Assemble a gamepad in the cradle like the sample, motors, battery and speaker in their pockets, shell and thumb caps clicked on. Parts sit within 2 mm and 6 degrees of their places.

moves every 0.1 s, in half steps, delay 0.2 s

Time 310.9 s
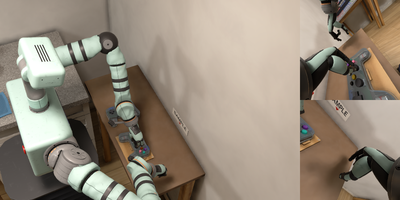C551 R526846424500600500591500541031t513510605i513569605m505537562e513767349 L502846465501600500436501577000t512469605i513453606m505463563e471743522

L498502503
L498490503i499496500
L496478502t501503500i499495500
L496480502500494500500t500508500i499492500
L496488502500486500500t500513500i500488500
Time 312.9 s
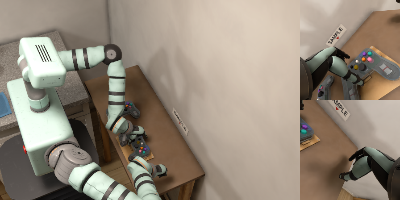C551 R526846424500600500591500541031t513510605i513569605m505537562e513767349 L504848471500600500409500458053t513506605i513417606m505463563e474753515

hold
L497506498e500516507
L497514498e499530512
L499518502e498532509
L499516502e497530510
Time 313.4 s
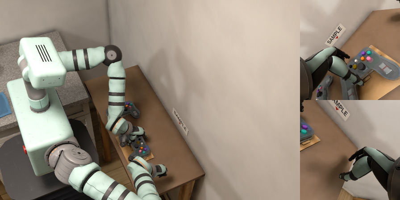C551 R526846424500600500591500541031t513510605i513569605m505537562e513767349 L504850471500600500409500458053t513506605i513417606m505463563e474757517

L497512500e496528512
L497506500t500498500i500500499e496522512
L497502500t500492500i500506500
Lt500489500i500509500
Li500504499
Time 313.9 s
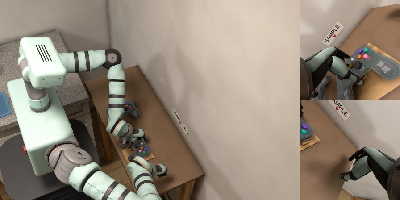C551 R526846424500600500591500541031t513510605i513569605m505537562e513767349 L504853471500600500409500458048t513503605i513420607m505463563e474763519

Lt500499501i500498500m500500499
Lt500492501i500505501m500500497
Lt501483501i501515502
Li501517501m500500497
L497500500t501482500m500500497
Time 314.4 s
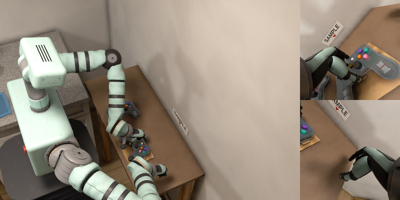C551 R526846424500600500591500541031t513510605i513569605m505537562e513767349 L504853471500600500409500458042t513497606i513424607m505463560e474763519

hold
Li500513500m500500497
hold
L496500502
L496500502499498502500t501481500m500500498
L496500502
hold
